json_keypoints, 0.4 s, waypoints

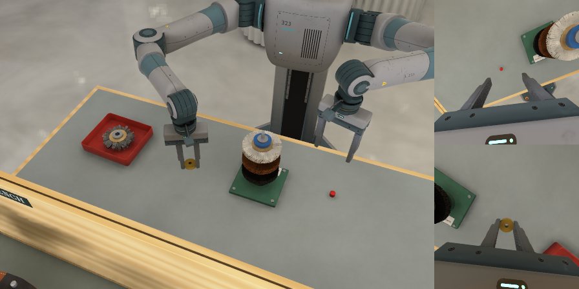R 699 -227 93, 0 0 -100, 38 -92 0, 36. L 617 196 219, 0 0 -100, -32 -95 0, 88. Base. Camera 1433 151 1082, -63 -24 -74, -33 94 -3
{"right": {"points": [699.2, -227.9, 213.0, 688.3, -201.4, 93.1, 710.0, -253.5, 92.9]}, "left": {"points": [617.6, 196.1, 339.2, 599.7, 144.8, 219.4, 634.5, 246.9, 219.0]}, "base": [0.0, 0.0, 0.000]}

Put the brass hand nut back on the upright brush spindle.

{"right": {"points": [678.3, -153.2, 358.0, 667.8, -132.4, 238.1, 688.7, -173.6, 238.0]}, "left": {"points": [614.5, 230.7, 197.1, 603.6, 199.5, 77.2, 624.6, 261.1, 76.9]}, "base": [0.0, 0.1, 0.000]}
